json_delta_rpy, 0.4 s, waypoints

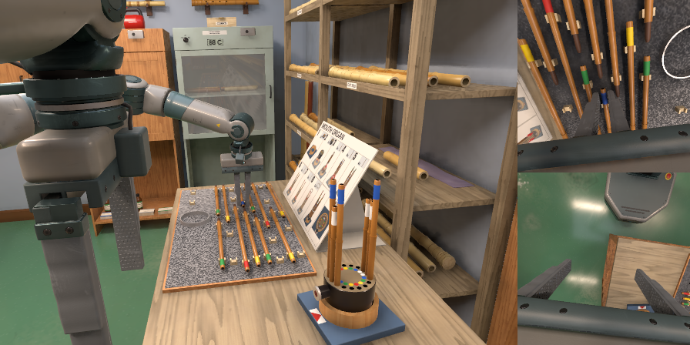R 469 -230 278, 0 0 -100, 0 100 0, 128. L 657 553 38, 0 18 -98, -100 0 0, 17. Base. Camera 567 -526 489, 13 94 -31, 99 -14 -3

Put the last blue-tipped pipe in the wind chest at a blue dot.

{"right": {"position": {"x": -0.1, "y": 0.0, "z": 0.1}, "rotation": {"roll": 0.1, "pitch": 0.0, "yaw": 0.0}}, "left": {"position": {"x": -0.4, "y": 0.1, "z": -8.7}, "rotation": {"roll": 0.0, "pitch": -0.1, "yaw": 0.0}}, "base": {"forward": 0.0, "left": -0.1, "turn_left": 0.0}}
